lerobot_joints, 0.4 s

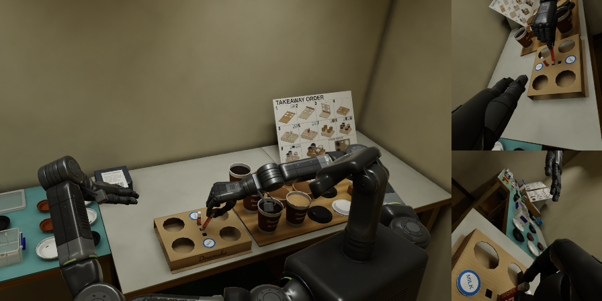R joints 102 30 -94 108 64 -31 22, 494 79 119, 32 28 -91, 28 88 38, 1, tips 16 34 124, 16 55 126, 7 45 62, -10 43 56, -22 42 51. L joints 98 63 -58 72 110 -98 -47, 501 399 220, 0 0 -100, -43 90 0, 30, tips 56 -104 75, 26 -143 96, 4 -153 102, -18 -145 97, -40 -123 85. Torso joints 222. Base. Camera -311 611 933, 70 -49 -51, -54 -84 7
{"right_j1.pos": 102.0, "right_j2.pos": 29.6, "right_j3.pos": -94.4, "right_j4.pos": 108.4, "right_j5.pos": 63.7, "right_j6.pos": -31.5, "right_j7.pos": 22.3, "right_grip.pos": 2, "right_thumb_x.pos": 15.6, "right_thumb_y.pos": 33.6, "right_thumb_z.pos": 123.8, "right_index_x.pos": 16.2, "right_index_y.pos": 54.7, "right_index_z.pos": 125.6, "right_middle_x.pos": 6.7, "right_middle_y.pos": 45.4, "right_middle_z.pos": 62.2, "right_ring_x.pos": -10.2, "right_ring_y.pos": 42.9, "right_ring_z.pos": 56.0, "right_little_x.pos": -22.0, "right_little_y.pos": 41.9, "right_little_z.pos": 50.8, "left_j1.pos": 97.8, "left_j2.pos": 62.6, "left_j3.pos": -58.2, "left_j4.pos": 71.6, "left_j5.pos": 110.4, "left_j6.pos": -98.4, "left_j7.pos": -47.3, "left_grip.pos": 31, "left_thumb_x.pos": 55.7, "left_thumb_y.pos": -103.7, "left_thumb_z.pos": 74.9, "left_index_x.pos": 26.2, "left_index_y.pos": -143.2, "left_index_z.pos": 96.4, "left_middle_x.pos": 4.2, "left_middle_y.pos": -153.5, "left_middle_z.pos": 102.2, "left_ring_x.pos": -17.7, "left_ring_y.pos": -144.6, "left_ring_z.pos": 97.5, "left_little_x.pos": -40.4, "left_little_y.pos": -122.6, "left_little_z.pos": 84.9, "t1.pos": 221.9, "forward.pos": 0.0, "left.pos": 0.0, "turn_left.pos": 0.0}

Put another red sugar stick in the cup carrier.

{"right_j1.pos": 105.9, "right_j2.pos": 25.7, "right_j3.pos": -96.4, "right_j4.pos": 102.1, "right_j5.pos": 78.9, "right_j6.pos": -34.7, "right_j7.pos": 14.2, "right_grip.pos": 0, "right_thumb_x.pos": 16.8, "right_thumb_y.pos": 49.5, "right_thumb_z.pos": 118.6, "right_index_x.pos": 19.1, "right_index_y.pos": 38.5, "right_index_z.pos": 118.9, "right_middle_x.pos": 6.7, "right_middle_y.pos": 44.7, "right_middle_z.pos": 63.1, "right_ring_x.pos": -10.7, "right_ring_y.pos": 42.5, "right_ring_z.pos": 55.6, "right_little_x.pos": -21.3, "right_little_y.pos": 41.1, "right_little_z.pos": 51.5, "left_j1.pos": 97.7, "left_j2.pos": 62.6, "left_j3.pos": -58.2, "left_j4.pos": 71.5, "left_j5.pos": 110.4, "left_j6.pos": -98.4, "left_j7.pos": -47.4, "left_grip.pos": 30, "left_thumb_x.pos": 55.3, "left_thumb_y.pos": -104.0, "left_thumb_z.pos": 74.6, "left_index_x.pos": 26.0, "left_index_y.pos": -143.4, "left_index_z.pos": 96.2, "left_middle_x.pos": 4.0, "left_middle_y.pos": -153.1, "left_middle_z.pos": 102.4, "left_ring_x.pos": -17.7, "left_ring_y.pos": -144.6, "left_ring_z.pos": 97.5, "left_little_x.pos": -40.5, "left_little_y.pos": -122.6, "left_little_z.pos": 84.8, "t1.pos": 221.9, "forward.pos": 0.0, "left.pos": 0.1, "turn_left.pos": 0.0}
